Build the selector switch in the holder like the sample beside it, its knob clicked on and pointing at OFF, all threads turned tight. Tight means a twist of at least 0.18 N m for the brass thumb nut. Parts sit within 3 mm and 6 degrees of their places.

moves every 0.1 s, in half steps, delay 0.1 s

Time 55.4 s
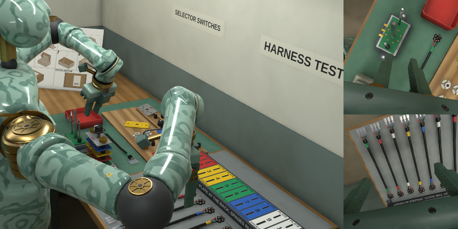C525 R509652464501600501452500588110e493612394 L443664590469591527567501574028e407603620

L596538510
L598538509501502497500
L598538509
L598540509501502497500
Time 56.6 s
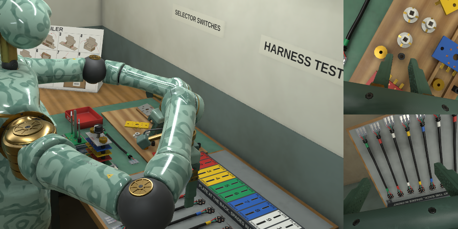C525 R509652463501600501452500588110e493613394 L494685595470591527568501573028e440624592

hold
L496516505500502500500
L492532510
L489540512
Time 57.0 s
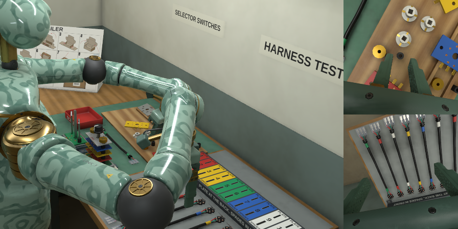C525 R509652463501600501452500588110e493613394 L494687596470592527569501572028e439627593

L491536508
L495522503
hold
hold
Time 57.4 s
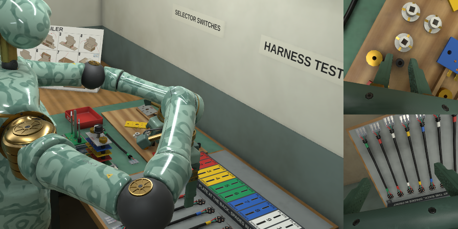C525 R509652464501600501452500588110e493613394 L492693598470591527569501572028e438630593

hold
L498498501500500500482
hold
hold
L499500498502500499496
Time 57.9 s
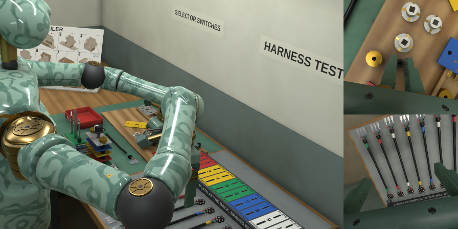C525 R509652464501600501452500588110e493613394 L492693598470591527569501572013e438630594

hold
L499500498500500500500
L497486499
L494462502500498500500
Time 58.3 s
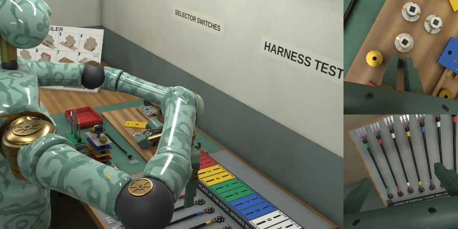C525 R509652463501600501452500588110e493613394 L492693597470591528569500572012e438629594

L472442504500486500500
L439438505500466500500
L413444508498448501500
L399450509499438503500
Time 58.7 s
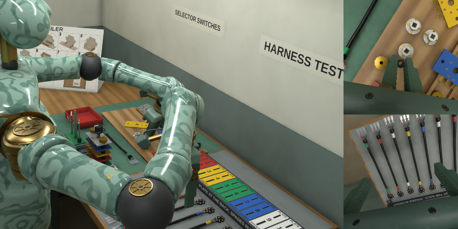C525 R509652463500600501452500588110e493613394 L487683598469592525561499579012e434622600

L397452509499434503500
L397454506499434503500
L397454506498434501500
L398454508498434501500
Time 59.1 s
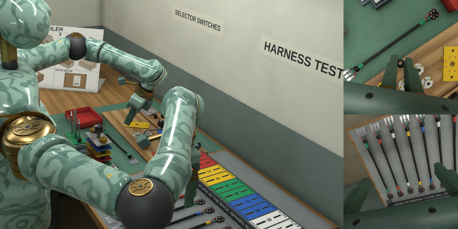C525 R509652463500600501452500588110e493613394 L464672600461592507515499599012e414607616

L400454507497434502500
L402454506498434504500e390470536
L403456507499434503500e386482532
L401460508499434503500
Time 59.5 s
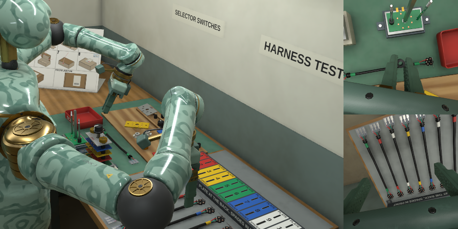C525 R509652464500600501452500588110e493612394 L444663601462592487469500595012e391601624

L398470508499438503500
L399480509499442503500
L417494508498454501500
L444512505500474500500
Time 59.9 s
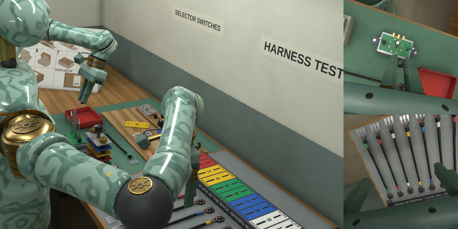C525 R509652464500600501452500588110e493612394 L423657603471592472432501573012e365603626

L468518502501490502500
hold
hold
hold
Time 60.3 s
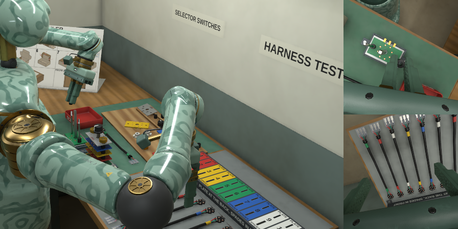C525 R509652463500600501452500588110e493612394 L418660603473591470426500568012e361606626

L501512497
L501524494
L500532496
L499532498499500498500
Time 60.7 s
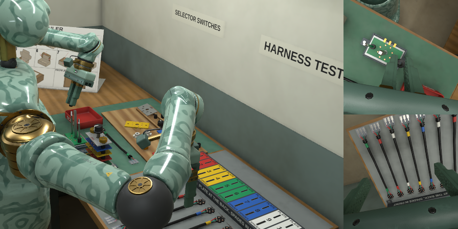C525 R509652464501600501452500588110e493612394 L418663603472591470426500568012e361607626

L499534498
L500538500
L500548500
L500558500
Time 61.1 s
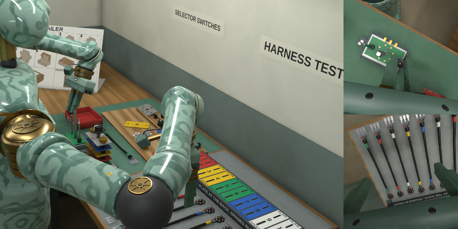C525 R509652464501600501452500588110e493612394 L418671603473591470426501568013e362610627

L500564500
L500564500
L500556500
L499544498
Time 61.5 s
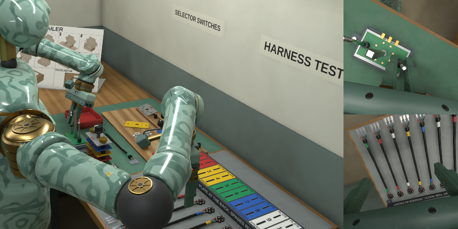C525 R509652464501600501452500588110e493612394 L418684603472591470426500568012e365614627

L500524500
L500508500
hold
hold
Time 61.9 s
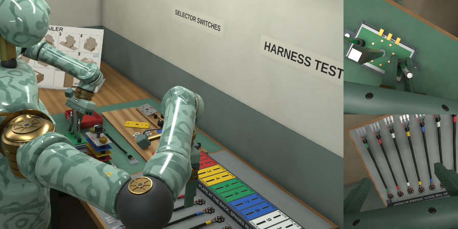C525 R509652464501600501452500588110e493612394 L418689603473591470426500568012e365615627

L499498498498500501517
hold
hold
L498500501
L498486501
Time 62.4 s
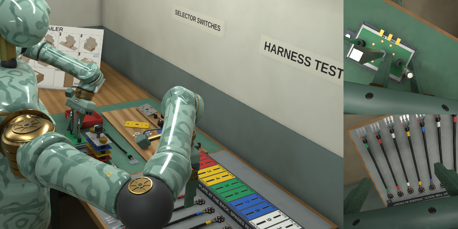C525 R509652464501600501452500588110e493612394 L418689603472591469426501568029e365615627

L498458501
L500428500502500499500
L500406500
L503396501
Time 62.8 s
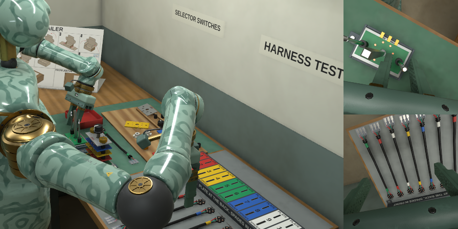C525 R509652464501600501452500588110e493612394 L418679603473591470426501568029e362611627

L514396503498502501500
L539430506499506503500e542458499
L571482512499512503500e587462502
L595522515499516503500e613480502
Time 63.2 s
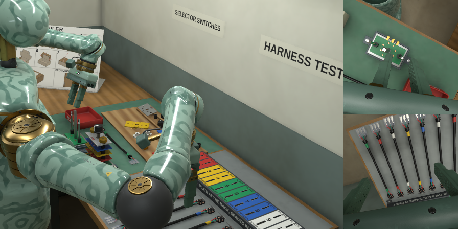C525 R508652463501600501452500588110e493612394 L423662604472591470428501570029e370604627

L602538516498518501500
L600542515498520501500
L600544515500520500500
L602544516500518500500
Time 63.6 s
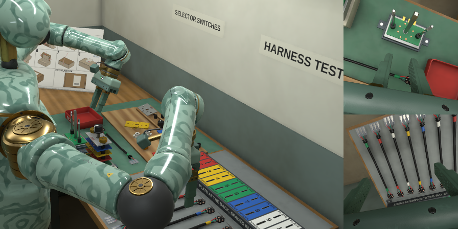C525 R508652464501600501452500588110e493612394 L444669607466590473438500579029e395605624

L603544517500518500500
L602542518500518500500
L602542518502518499500
L594538514501516497500e603560430
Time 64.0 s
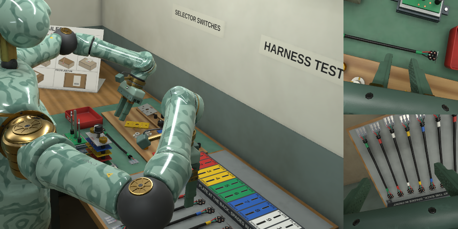C525 R509652464501600501452500588110e493612394 L465678611462590477449500586029e419613614

L577532510501512497500e588564425
L549524507502506499500e561550440
L521512503e529524467
hold
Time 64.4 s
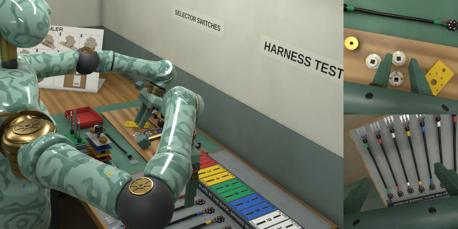C525 R509652463501600501452500588110e493612394 L479683613461590479455501589029e433623601

hold
hold
L493516497
L487532494e480522517
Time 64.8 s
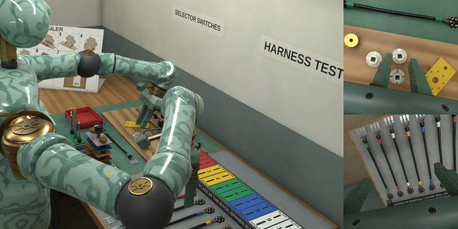C525 R509652464501600501452500588110e493612394 L479684613461590480455500589029e432623602

L484540494e480528517
L487536494499502498500e486522511
L492522495
L497506499500500500500
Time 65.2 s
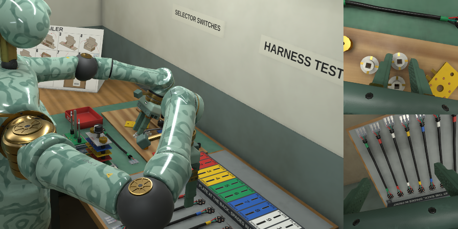C525 R509652464501600501452500588110e493612394 L476692612461590480456501590029e429627605

hold
hold
L497500499500500500484
hold
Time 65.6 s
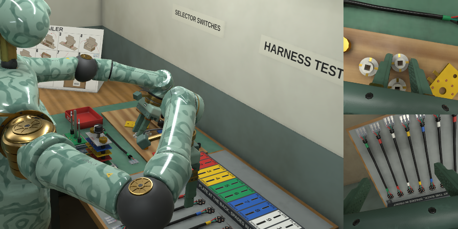C525 R509652464500600501452500588110e493612394 L476692612461590480455500589029e429627604

hold
L500498500500500500494
L500494500
L497476499
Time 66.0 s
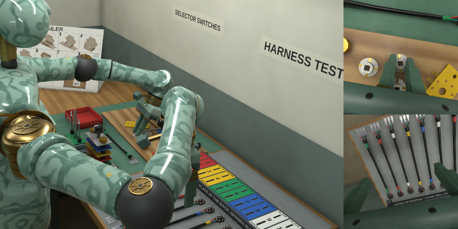C525 R509652464500600501452500588110e493612394 L476692612461590480455500589017e429627604

L491454496
L469436492500502500500
L443432484500506500500
L424436477500506500500
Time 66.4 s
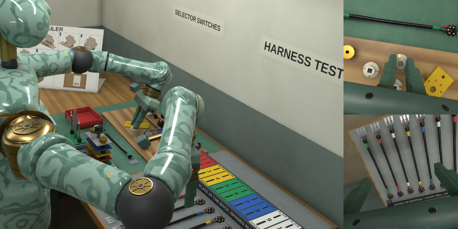C525 R509652464500600501452500588110e493612394 L471680610461590482457500590017e421619613

L417440474498506501500
L416442475497508502500
L417444474498508504500
L417444474499506503500
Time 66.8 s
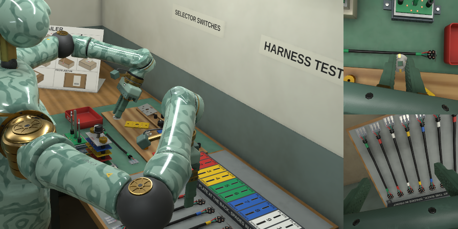C525 R509652464500600501452500588110e493612394 L454668605461590484462500593017e404610622

L416444475499506503500
L413450475498508501500
Re501500502 L409458472498508501500e425452509
L406472472499508503500e428454503
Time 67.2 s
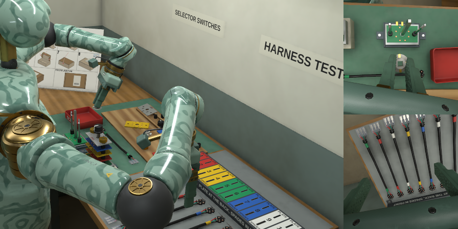C525 R509652464500600501452500588110e493612394 L436658600460591486467500594017e388602625

L412484473499506503500e430468502
L435502480
L462516489
L483514496
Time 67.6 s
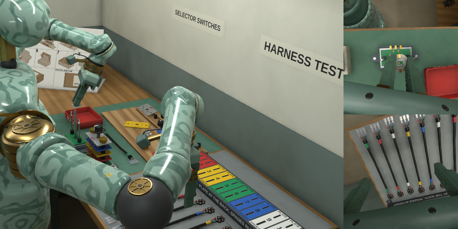C525 R508652464501600501452500588110e493612394 L422658596459590487470500595017e377599626

L494506499500502500500
hold
hold
L502506499
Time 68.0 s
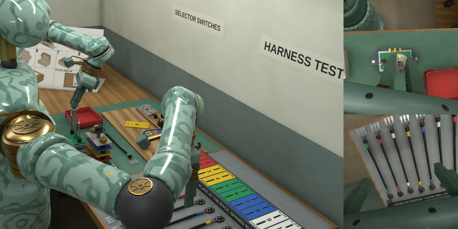C525 R509652463501600501452500588110e493612394 L422659595459590487470500596017e377600626

L504514500
L503520498498500501500
L502528499
L500542500
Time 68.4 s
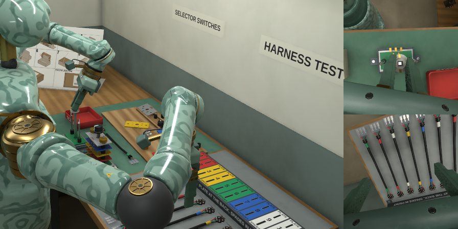C525 R509652464501600501452500588110e493612394 L422662595458590487470501596017e378601626

L499554498497500499500
L499560498
L500562500
L500562500
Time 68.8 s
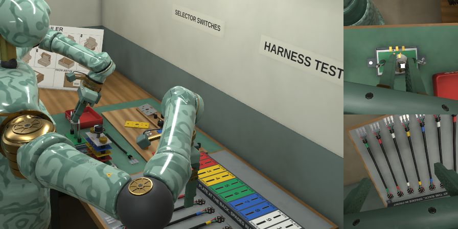C525 R509652464501600501452500588110e493612394 L422676595458589485470502595017e380608627

L499560498
L499552498
L500540500
L500522500
